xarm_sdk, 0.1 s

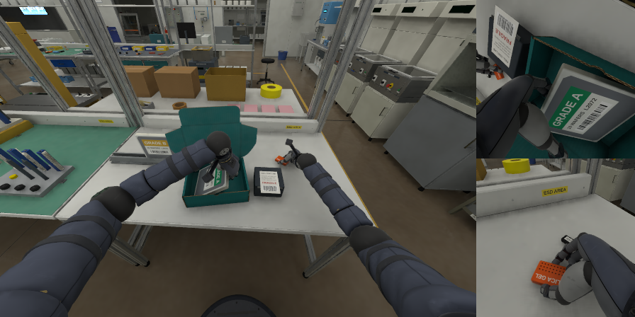R 740 -273 14, 44 44 -79, 73 -68 2, 25, tips 17 15 124, 15 65 125, 6 45 62, -10 43 56, -22 42 51. L 588 48 102, 52 47 -72, 8 81 58, 83, tips 1 14 120, 28 -87 126, 8 -80 123, -10 -43 56, -22 -42 51. Base. Camera 133 -4 594, 73 -3 -68, -5 -100 0
right.set_servo_cartesian([740.0, -272.5, 14.0, 178.2, -38.1, 47.9])
right.set_gripper_position(222)
right.move_thumb(17.0, 14.9, 124.5)
right.move_index(14.8, 65.2, 125.4)
right.move_middle(6.4, 44.8, 62.3)
right.move_ring(-10.1, 43.1, 55.7)
right.move_little(-22.0, 41.6, 51.1)
left.set_servo_cartesian([588.1, 48.1, 101.9, 140.8, 22.4, 156.9])
left.set_gripper_position(737)
left.move_thumb(0.6, 14.5, 120.0)
left.move_index(27.7, -87.1, 126.2)
left.move_middle(8.3, -80.5, 123.2)
left.move_ring(-10.3, -43.0, 55.6)
left.move_little(-21.9, -41.7, 50.9)
base.move(0.0, 0.0, 0.0)

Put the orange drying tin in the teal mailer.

right.set_servo_cartesian([739.9, -272.9, 13.0, 178.2, -38.0, 47.9])
right.set_gripper_position(88)
right.move_thumb(17.9, 48.7, 115.5)
right.move_index(20.8, 35.1, 112.3)
right.move_middle(6.4, 44.8, 62.2)
right.move_ring(-10.2, 43.4, 55.5)
right.move_little(-21.3, 40.8, 51.8)
left.set_servo_cartesian([589.0, 42.0, 89.0, 146.0, 24.0, 159.0])
left.set_gripper_position(728)
left.move_thumb(0.6, 14.7, 119.9)
left.move_index(27.7, -91.2, 126.2)
left.move_middle(7.3, -76.5, 122.2)
left.move_ring(-10.6, -43.3, 55.4)
left.move_little(-21.5, -41.6, 50.9)
base.move(0.1, 0.0, 0.0)
